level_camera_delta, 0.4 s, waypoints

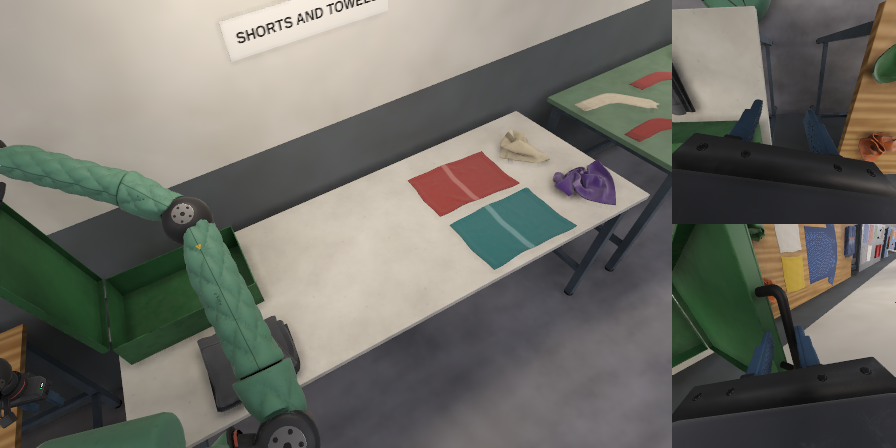R -1022 638 673, -63 70 -32, -63 -71 -31, 30. L -909 1037 337, 0 100 0, -98 0 -20, 58. Base. Camera 1317, -8 75 66, 99 11 0

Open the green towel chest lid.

R502500501501500500499 L500500500500500500500 B500500500
